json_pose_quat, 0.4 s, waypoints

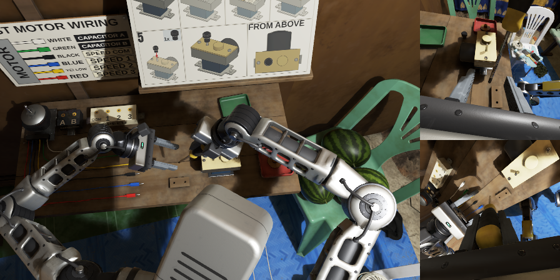R 425 52 1008, 1 45 -89, -17 -88 -44, 29. L 427 134 908, 16 -80 -57, -98 -17 -3, 52. Base. Camera 77 -43 1860, 40 8 -91, 20 -98 0
{"right": {"position": [0.425, 0.052, 1.008], "rotation": [0.230, -0.970, 0.082, 0.015], "gripper": 0.029}, "left": {"position": [0.427, 0.134, 0.908], "rotation": [0.288, 0.674, -0.576, 0.362], "gripper": 0.052}, "base": [0.000, 0.000, 0.000]}

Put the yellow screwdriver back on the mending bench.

{"right": {"position": [0.415, 0.051, 0.997], "rotation": [0.293, -0.954, -0.067, 0.022], "gripper": 0.019}, "left": {"position": [0.388, 0.139, 0.962], "rotation": [0.347, 0.624, -0.483, 0.507]}}
